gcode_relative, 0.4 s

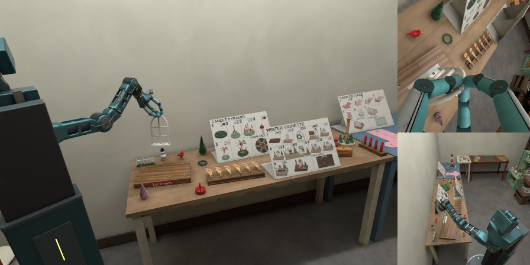R 216 -667 401, -38 -51 -78, -93 21 31, 4, tips 0 -12 151, 7 4 151, -9 5 151. Base. Camera -1018 -47 783, 76 -55 -36, -61 -78 -10

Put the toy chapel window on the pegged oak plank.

G91 G1 X-0.4 Y0.3 Z-36.0 A0.0 B0.0 C0.0 S0.0
